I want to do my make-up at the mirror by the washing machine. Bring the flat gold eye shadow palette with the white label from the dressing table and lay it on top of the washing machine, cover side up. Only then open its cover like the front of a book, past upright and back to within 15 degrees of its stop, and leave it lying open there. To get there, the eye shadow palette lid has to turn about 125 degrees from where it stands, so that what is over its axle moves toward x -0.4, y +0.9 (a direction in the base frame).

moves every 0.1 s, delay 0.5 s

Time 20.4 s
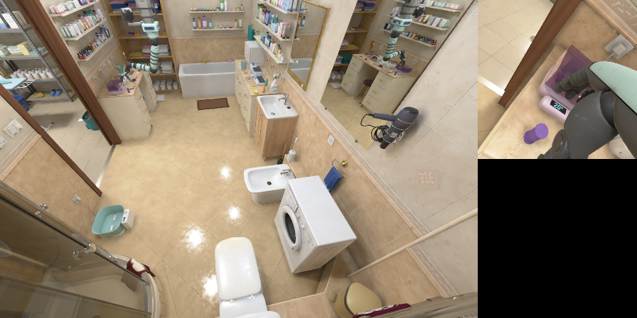C546 R096792903500600500402500481096t515488623i526605624m505606625r484606622l460602603e202755913

hold
R496496511499498501500
R492490529499494503500
R488486544498492504500
R489486547497491504500
R488486547497491504500
R488486546498491504500
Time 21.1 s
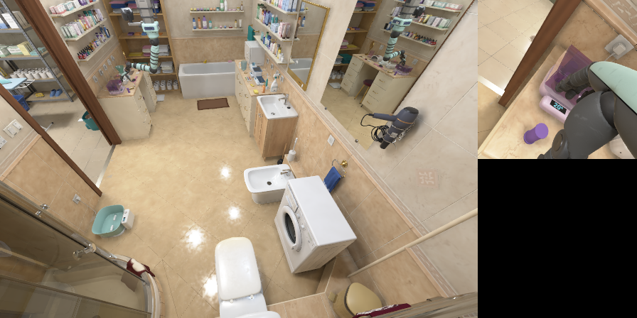C546 R096792904499600499402499480096t515488623i526605624m505606625r484606622l460602603e201754914

R488485546498491505500
R488485546498491505500
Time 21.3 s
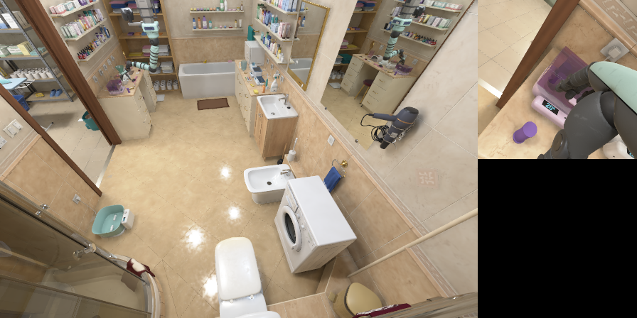C546 R093789914496600498404496474096t515488623i526605624m505606625r484606622l460602603e196752919

R491489536498493503500
R495494517
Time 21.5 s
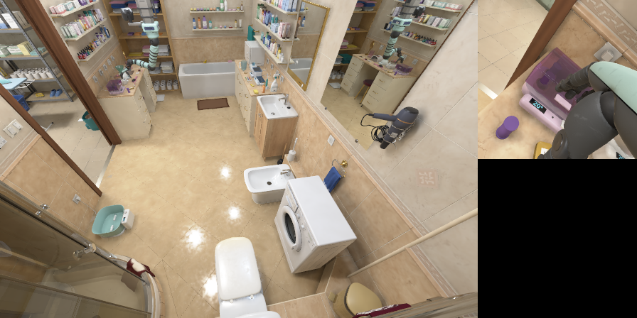C546 R091786924493600496406492467096t515488623i526605624m505606625r484606622l460602603e191748927

hold
hold
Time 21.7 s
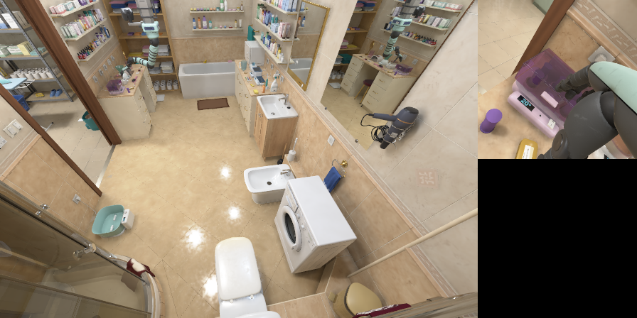C546 R088783934490599494409488461096t515488623i526605624m505606625r484606622l460602603e187744935

hold
R500502499
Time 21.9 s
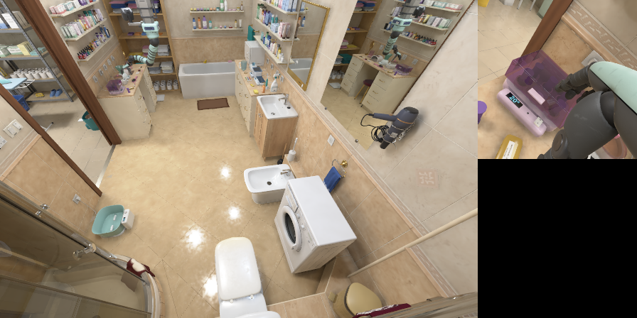C546 R086780943487599492412485456096t515488623i526605624m505606625r484606622l460602603e183738942

R500506500e501507499
R500513500e500514500
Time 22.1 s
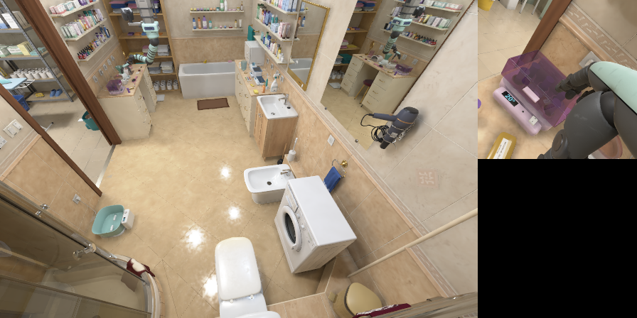C546 R085780943487599491412485455096t515488623i526605624m505606625r484606622l460602603e182737942

R500519500e500520500
R500523500e501522499
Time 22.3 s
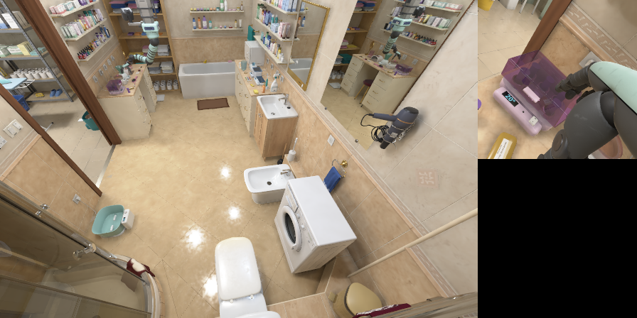C546 R085780943487599492412485456096t515488623i526605624m505606625r484606622l460602603e182737942

R500526500e502522499
R500524500e501521499
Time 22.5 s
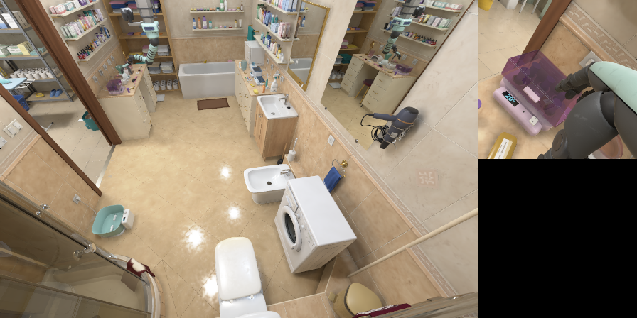C546 R085781943487599492412485456096t515488623i526605624m505606625r484606622l460602603e182739942

R500520500e501521500
R500519500e500521500
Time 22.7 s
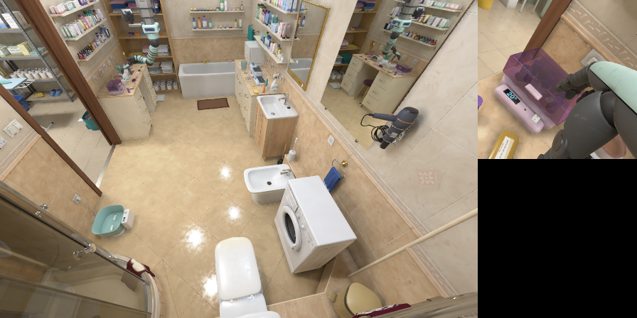C546 R085785943487599492412485456096t515488623i526605624m505606625r484606622l460602603e182743942

R500522500e500521500
R500521500e500521500
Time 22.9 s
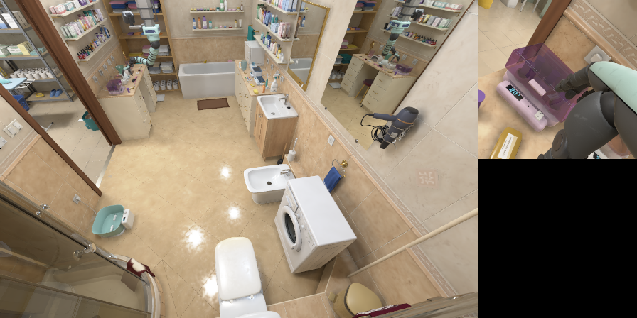C546 R085791943487599492412485456096t515488623i526605624m505606625r484606622l460602603e183748942

R500520500e500521500
R500519500e500521500
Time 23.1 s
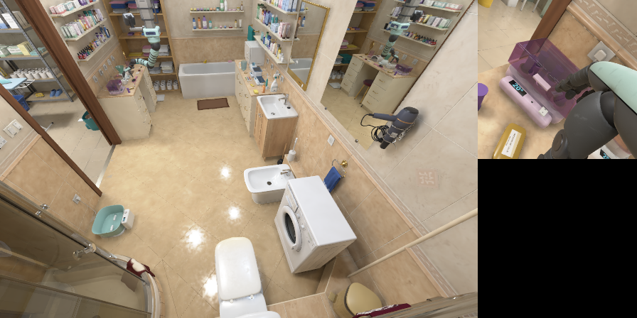C546 R085795943487599492412485456096t515488623i526605624m505606625r484606622l460602603e183752942

R500520500e500521500
R500521500e500521500
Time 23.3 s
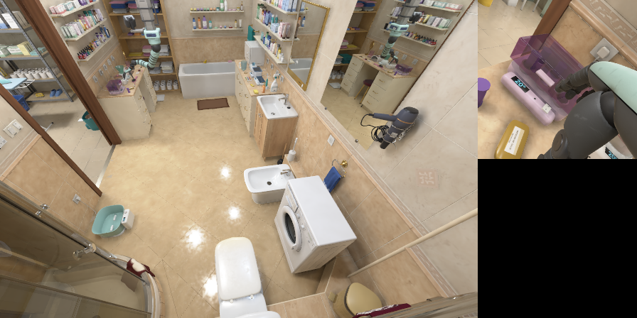C546 R085800943487599492412485456096t515488623i526605624m505606625r484606622l460602603e183757942

R500520500e500521500
R500515500e499520501
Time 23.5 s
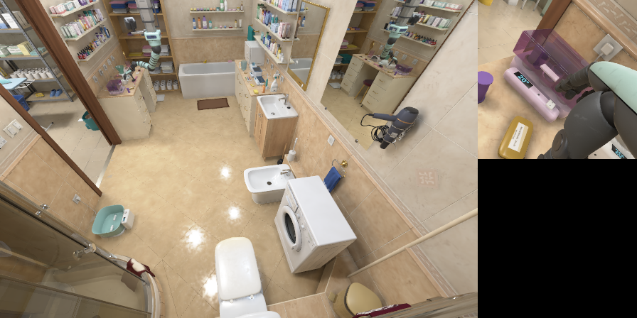C546 R085805943487599492412485456096t515488623i526605624m505606625r484606622l460602603e183762942

R500508500e499512501
hold
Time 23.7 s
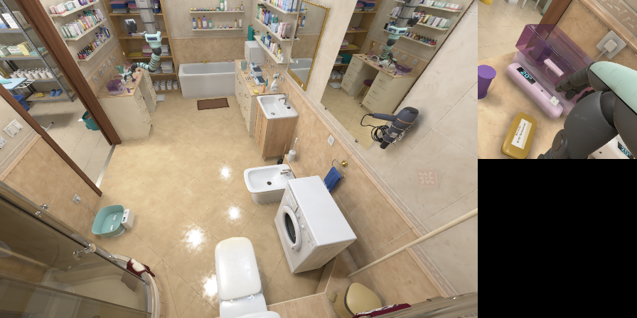C546 R085809943487599492412485456096t515488623i526605624m505606625r484606622l460602603e183766942

hold
hold
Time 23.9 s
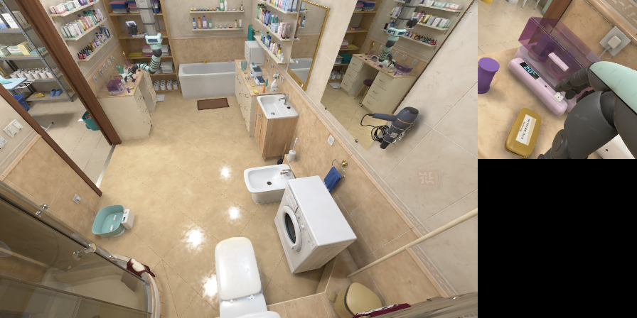C546 R085814943487599492412485456096t515488623i526605624m505606625r484606622l460602603e183771942

R500501500
hold
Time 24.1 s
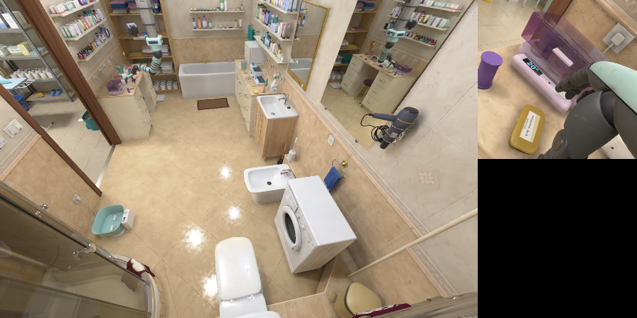C546 R086816943487599492412485456096t515488623i526605624m505606625r484606622l460602603e182774942

Rm500499500
Rm500488501r501494501l500499500
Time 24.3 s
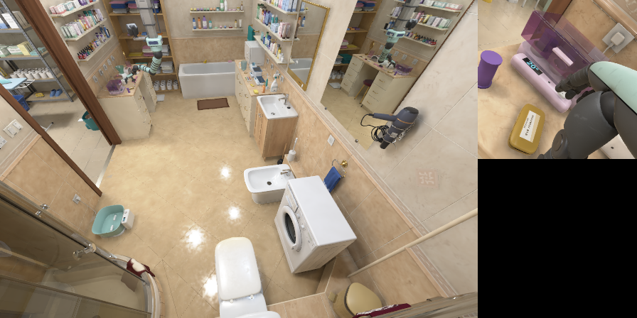C546 R085816943487599492412485456096t515488623i526605624m505606625r484606622l460602603e182774942

Rm500457488r503467498l504482506
Rm500442464r505439474l510452499
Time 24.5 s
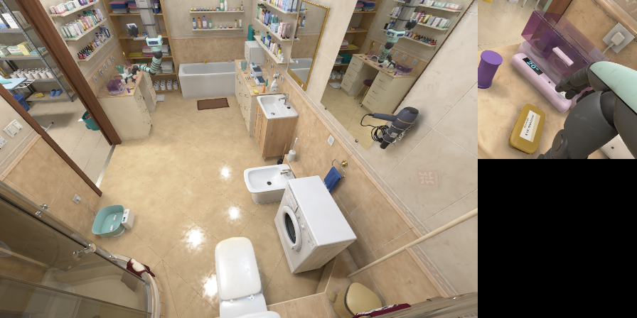C546 R085816943487599492412485456096t515488623i526605624m505606625r484606622l460602603e182774942

Ri500499500m500455454r504445453l512439474
Rm500479465r502469450l508457454
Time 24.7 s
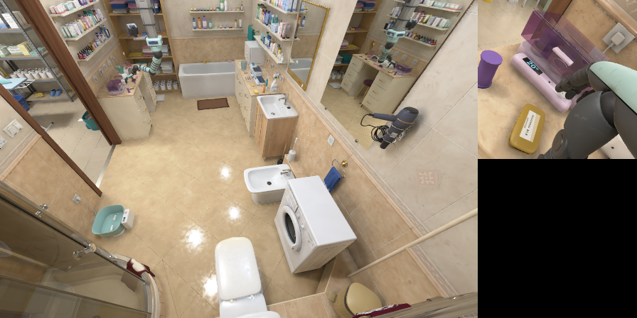C546 R085816943487599492412485456096t515488623i526605624m505606625r484606622l460602603e182774942

Rr500492469l503483459
Ri500501500m500498493r500499488l500499479
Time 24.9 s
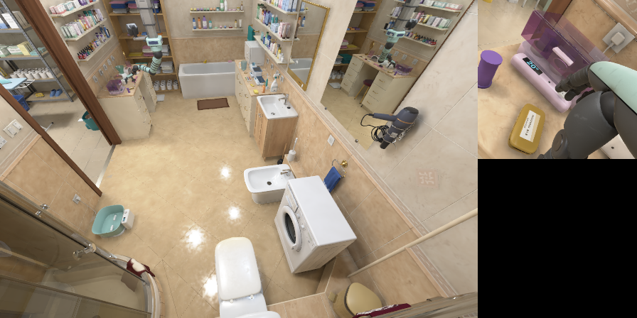C546 R085816943487599492412485456094t515488623i526605624m505590625r485596623l461598605e182774942

Rm500500495r500500495l500500493
R496507497501500499500
